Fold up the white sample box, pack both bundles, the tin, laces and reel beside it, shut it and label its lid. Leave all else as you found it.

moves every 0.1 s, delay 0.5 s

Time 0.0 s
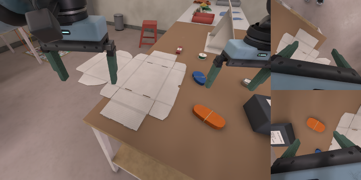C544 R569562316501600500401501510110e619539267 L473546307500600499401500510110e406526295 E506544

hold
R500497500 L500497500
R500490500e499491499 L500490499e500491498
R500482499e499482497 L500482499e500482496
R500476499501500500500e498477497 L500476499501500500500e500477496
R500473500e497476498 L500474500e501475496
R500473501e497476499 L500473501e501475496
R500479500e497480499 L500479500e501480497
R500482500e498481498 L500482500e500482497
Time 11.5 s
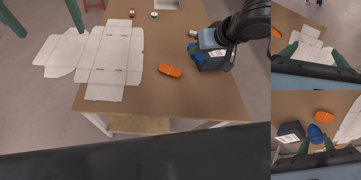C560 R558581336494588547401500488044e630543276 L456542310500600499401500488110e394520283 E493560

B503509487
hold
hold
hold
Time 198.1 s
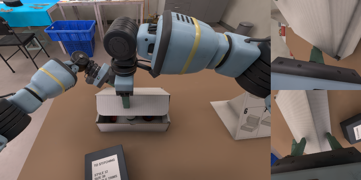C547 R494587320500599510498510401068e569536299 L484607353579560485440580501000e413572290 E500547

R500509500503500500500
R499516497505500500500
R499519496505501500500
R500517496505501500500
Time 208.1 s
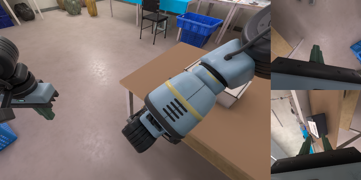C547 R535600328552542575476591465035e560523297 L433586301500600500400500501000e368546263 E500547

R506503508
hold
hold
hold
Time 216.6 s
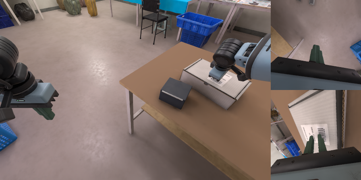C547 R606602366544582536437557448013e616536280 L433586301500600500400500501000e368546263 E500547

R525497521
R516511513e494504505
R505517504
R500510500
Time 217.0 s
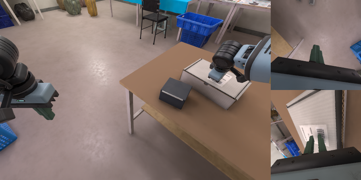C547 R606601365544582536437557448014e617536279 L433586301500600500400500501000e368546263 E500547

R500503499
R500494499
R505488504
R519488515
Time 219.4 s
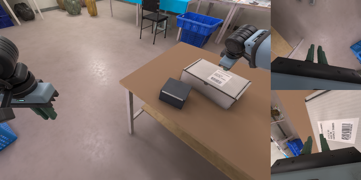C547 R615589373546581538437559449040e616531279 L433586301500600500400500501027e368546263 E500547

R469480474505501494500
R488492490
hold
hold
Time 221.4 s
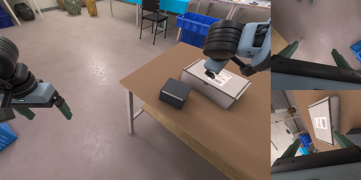C547 R586569349559564549450577459110e615520278 L433586301500600499400500501110e368546263 E500547

done
